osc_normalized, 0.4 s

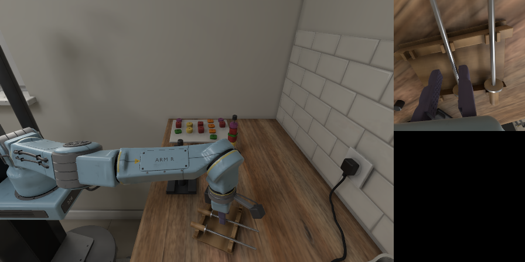R 742 -222 35, 9 -4 -99, -40 -92 0, 25. Camera 669 -560 503, 0 87 -50, 100 0 1

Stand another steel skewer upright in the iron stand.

[-0.001, 0.008, -0.034, 0.000, 0.000, 0.000, 0.31]
